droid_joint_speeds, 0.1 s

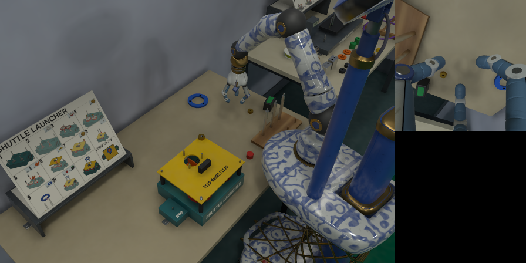R joints -1 33 -4 106 4 41 -17, 511 -19 937, -1 1 -100, 98 19 -1, 53, tips 0 -34 147, 30 17 146, -30 17 147. Torso joints 587. Base. Camera -418 936 2022, 56 -44 -70, -62 -78 0

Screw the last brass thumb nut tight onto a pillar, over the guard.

[0.64, 0.28, 0.14, -0.44, -0.09, 0.18, -1.00, 0.63, 0.000, 0.000, 0.000, 0.000, 0.000, 0.000, 0.000, 0.000, 0.000, 0.000, 0.000, 0.000, 0.00]
